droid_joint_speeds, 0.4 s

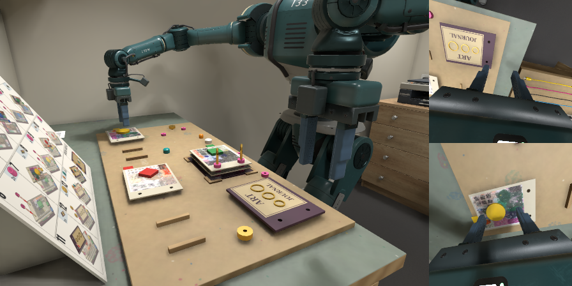R joints 86 45 -101 74 -88 76 -153, 546 -312 870, 0 0 -100, -3 100 0, 64. L joints 91 85 -95 116 -92 86 -149, 365 398 943, 0 0 -100, 1 100 0, 48. Torso joints 396. Base. Camera 664 649 1097, -42 -85 -32, -90 45 -1

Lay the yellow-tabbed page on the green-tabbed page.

[-0.02, 0.00, 0.01, -0.10, 0.02, -0.01, -0.10, 0.42, 0.00, 0.00, 0.00, 0.00, 0.00, 0.00, 0.00, 0.56, 0.000, 0.000, 0.000, 0.000]
